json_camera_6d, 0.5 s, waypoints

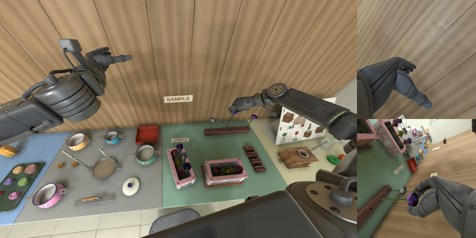R 312 -45 658, -6 26 96, -100 4 -7, 30, tips 13 18 104, 20 60 106, 5 60 105, -8 34 54, -17 33 49. L -181 -191 351, 55 -60 58, 84 41 -37, 81, tips 13 10 103, 18 -89 104, 3 -90 105, -11 -90 102, -24 -88 86. Base. Camera 725, 0 -67 -74
{"right": {"position": [0.312, -0.045, 0.658], "rotation": [0.058, 0.966, -0.254, -0.996, 0.040, -0.074], "gripper": 0.030, "thumb": [0.013, 0.018, 0.104], "index": [0.020, 0.060, 0.106], "middle": [0.005, 0.060, 0.105], "ring": [-0.008, 0.034, 0.054], "little": [-0.017, 0.033, 0.049]}, "left": {"position": [-0.181, -0.191, 0.351], "rotation": [0.015, -0.691, -0.723, 0.835, 0.406, -0.371], "gripper": 0.081, "thumb": [0.013, 0.010, 0.103], "index": [0.018, -0.089, 0.104], "middle": [0.003, -0.090, 0.105], "ring": [-0.011, -0.090, 0.102], "little": [-0.024, -0.088, 0.086]}, "base": [0.000, 0.000, 0.000]}

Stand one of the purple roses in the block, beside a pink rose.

{"right": {"position": [0.243, 0.036, 0.543], "rotation": [0.577, 0.812, -0.093, -0.755, 0.486, -0.441], "gripper": 0.027, "thumb": [0.013, 0.020, 0.104], "index": [0.020, 0.059, 0.106], "middle": [0.005, 0.059, 0.105], "ring": [-0.008, 0.034, 0.054], "little": [-0.018, 0.033, 0.049]}, "left": {"position": [-0.181, -0.191, 0.351], "rotation": [0.014, -0.690, -0.724, 0.835, 0.406, -0.371], "gripper": 0.081, "thumb": [0.013, 0.010, 0.103], "index": [0.018, -0.089, 0.104], "middle": [0.003, -0.090, 0.105], "ring": [-0.011, -0.090, 0.102], "little": [-0.024, -0.088, 0.086]}, "base": [0.000, 0.000, 0.000]}
